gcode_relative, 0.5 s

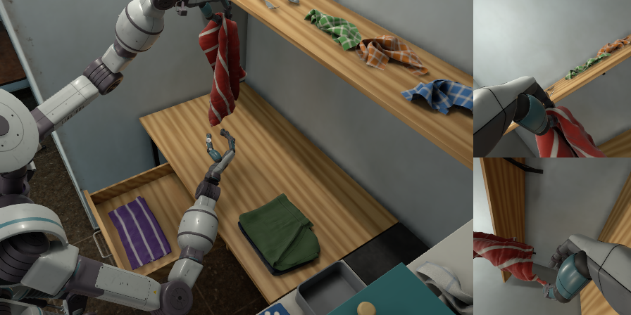R 842 81 1110, 14 91 40, 99 -16 0, 41, tips 22 28 153, 30 89 155, 6 90 154. L 924 160 1569, 50 -1 -86, -86 1 -50, 0, tips 23 -54 151, 30 -72 155, 6 -68 152. Base. Camera 235 -977 2212, 39 58 -71, 84 -54 2

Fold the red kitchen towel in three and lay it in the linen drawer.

T1 G91 G1 X4.8 Y34.3 Z16.8 A0.0 B0.0 C-0.4 S26.5
T1 M100 (thumb) 0.3 10.4 -1.2
T1 M100 (index) -0.1 -8.0 -1.0
T1 M100 (middle) 0.0 -5.9 0.0
T2 G91 G1 X0.0 Y0.0 Z0.0 A0.0 B0.0 C0.0 S0.4
